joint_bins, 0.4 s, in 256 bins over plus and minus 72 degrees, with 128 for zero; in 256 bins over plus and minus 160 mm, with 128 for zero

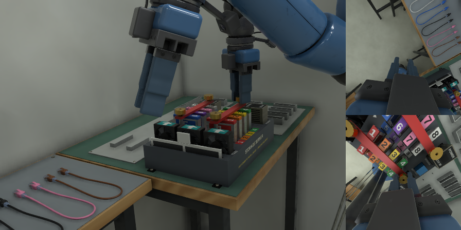R joints -41 9 102 0 -111 -17, 381 48 130, 0 0 -100, 84 -53 0, 24. L joints 50 0 132 0 -112 0, 321 504 238, 22 26 -94, 77 -64 0, 25. Torso joints 830. Base. Camera 48 850 352, 54 -79 -29, -84 -55 -7

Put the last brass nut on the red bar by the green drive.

128 128 128 128 128 213 52 128 128 128 128 128 128 67 128 128 128 128
